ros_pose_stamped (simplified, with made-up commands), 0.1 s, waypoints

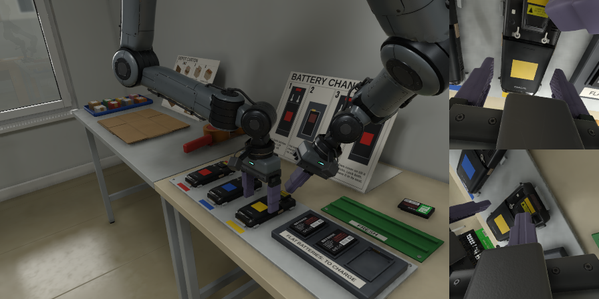R 251 34 56, -46 39 -80, 80 -21 -56, 0. L 165 41 42, -2 0 -100, 18 -98 -1, 81. Base. Camera -183 -577 489, 36 85 -40, 90 -42 -8
right_pose: {position: {x: 0.2507, y: 0.0343, z: 0.0559}, orientation: {x: -0.775, y: -0.546, z: 0.081, w: 0.307}}
right_gripper: {position: 0.0000}
left_pose: {position: {x: 0.1653, y: 0.0409, z: 0.0425}, orientation: {x: -0.996, y: -0.090, z: 0.010, w: 0.002}}
left_gripper: {position: 0.0812}
base: {forward: 0.0000, left: 0.0000, turn_left: 0.000}

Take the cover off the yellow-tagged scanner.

right_pose: {position: {x: 0.2413, y: 0.0503, z: 0.0498}, orientation: {x: -0.778, y: -0.544, z: 0.079, w: 0.305}}
right_gripper: {position: 0.0003}
left_pose: {position: {x: 0.1641, y: 0.0402, z: 0.0428}, orientation: {x: -0.996, y: -0.091, z: 0.001, w: 0.000}}
